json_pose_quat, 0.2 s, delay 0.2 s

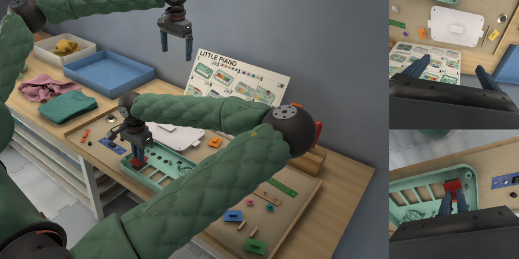R 538 113 58, 0 0 -100, -6 100 0, 13. L 816 197 330, 0 0 -100, 0 100 0, 110. Camera 33 -596 802, 60 54 -59, 67 -74 1
{"right": {"position": [0.538, 0.113, 0.058], "rotation": [0.002, -0.033, 0.999, 0.000], "gripper": 0.013}, "left": {"position": [0.816, 0.197, 0.330], "rotation": [0.001, 0.000, -1.000, 0.000], "gripper": 0.110}}

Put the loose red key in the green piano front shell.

{"right": {"position": [0.536, 0.113, 0.056], "rotation": [0.003, -0.034, 0.999, 0.001], "gripper": 0.000}, "left": {"position": [0.816, 0.198, 0.331], "rotation": [0.001, 0.000, -1.000, -0.001]}}
